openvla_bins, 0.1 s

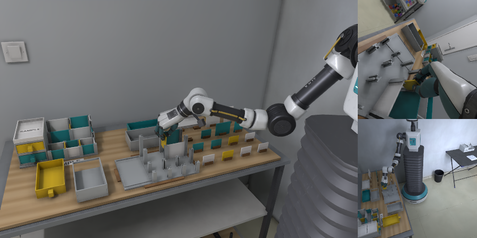R -61 72 1128, -23 67 71, -92 10 -39, 0, tips 15 40 124, 24 54 126, 6 54 125, -10 43 56, -22 41 51. Base. Camera 692, 3 -89 -44

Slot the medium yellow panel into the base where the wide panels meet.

128 135 132 128 128 128 0 128 128 128 128 128 128 128 128 128 128 128 128 128 128 128 128 128 128
